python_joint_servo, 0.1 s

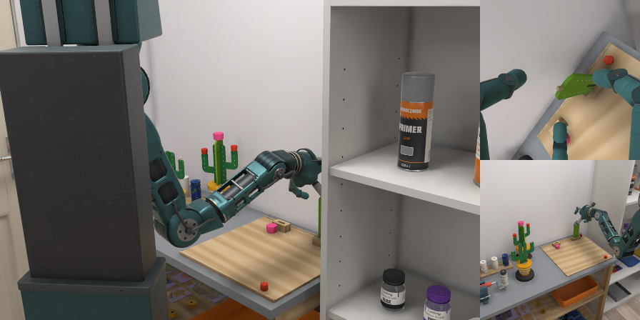R joints 49 13 102 21 -34 161, 482 -406 183, 54 -42 -73, -58 44 -68, 84, tips 0 -51 152, 44 25 153, -44 25 153. Torso joints 713. Base. Camera -955 -390 724, 94 14 -30, 13 -99 -3
arm.servo_j([0.862, 0.232, 1.782, 0.361, -0.595, 2.803])
arm.gripper.move(0.084)
arm.move_thumb(0.000, -0.051, 0.152)
arm.move_index(0.044, 0.025, 0.153)
arm.move_middle(-0.044, 0.025, 0.153)
torso.move(0.713)
base.move(0.000, 0.000, 0.000)

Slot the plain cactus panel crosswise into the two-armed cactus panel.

arm.servo_j([0.849, 0.240, 1.744, 0.316, -0.556, 2.848])
arm.gripper.move(0.085)
arm.move_thumb(0.000, -0.051, 0.153)
